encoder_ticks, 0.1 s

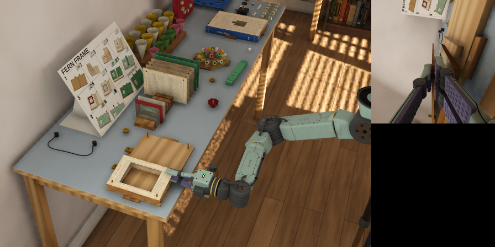R joints 10 64 -93 103 -26 -93 -13, 808 340 45, 100 0 0, 0 -18 -98, 3. Torso joints 604. Base. Camera 330 1406 1220, 29 -72 -63, -92 -38 1
2164,2781,984,3223,1755,990,1898,3,604,0,0,2048

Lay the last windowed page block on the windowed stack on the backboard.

2166,2781,984,3225,1755,989,1898,18,604,0,0,2048
